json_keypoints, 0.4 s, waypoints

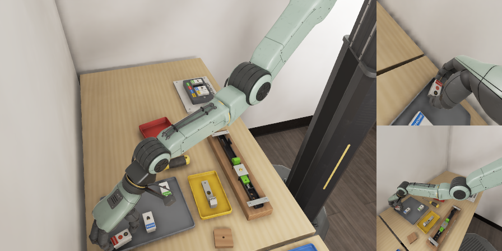R 612 560 39, 2 2 -100, 76 65 3, 49, tips 19 21 149, 31 89 150, 9 89 151, -13 48 80. Base. Camera 401 898 776, 7 -73 -68, -99 -10 1
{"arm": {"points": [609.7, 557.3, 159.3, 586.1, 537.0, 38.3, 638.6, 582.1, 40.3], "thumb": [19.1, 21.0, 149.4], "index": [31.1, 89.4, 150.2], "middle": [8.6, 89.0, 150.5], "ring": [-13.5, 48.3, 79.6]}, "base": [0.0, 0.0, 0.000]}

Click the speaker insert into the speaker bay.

{"arm": {"points": [609.9, 557.4, 159.5, 593.0, 542.9, 38.8, 632.0, 576.4, 40.3], "thumb": [21.5, 49.2, 141.9], "index": [29.7, 74.5, 147.0], "middle": [8.0, 74.2, 145.9], "ring": [-13.5, 48.4, 74.2]}, "base": [-0.1, 0.0, 0.000]}
